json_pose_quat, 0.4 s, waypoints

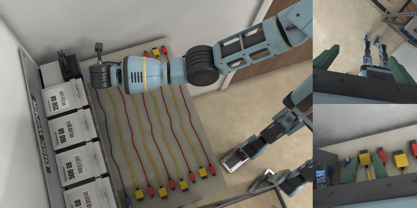R 409 -704 22, -23 -54 -81, -92 39 0, 32. L 293 199 384, 0 0 -100, 0 -100 0, 110. Camera 599 -167 1030, -23 -27 -93, -75 66 0
{"right": {"position": [0.409, -0.704, 0.022], "rotation": [0.258, 0.525, -0.793, 0.170], "gripper": 0.032}, "left": {"position": [0.293, 0.199, 0.384], "rotation": [0.002, 1.000, 0.000, 0.000], "gripper": 0.110}}

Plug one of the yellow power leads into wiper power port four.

{"right": {"position": [0.408, -0.705, 0.015]}, "left": {"position": [0.292, 0.199, 0.385]}}
